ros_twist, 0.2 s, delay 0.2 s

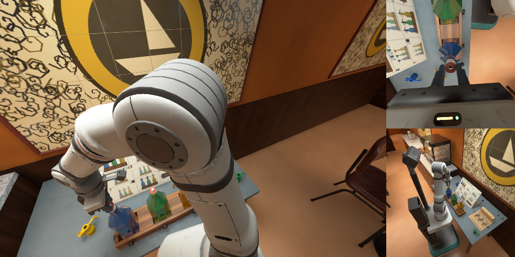R 292 357 1040, 0 1 -100, -99 -16 -1, 26. Base. Camera 5 126 1578, 73 -21 -65, -28 -96 0

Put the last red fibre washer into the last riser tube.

twist: {linear: {x: 0.003, y: -0.001, z: -0.023}, angular: {x: 0.00, y: 0.00, z: 0.00}}
gripper: {position: 0.016}
cmd_vel: {linear: {x: 0.000, y: 0.000}, angular: {z: 0.00}}
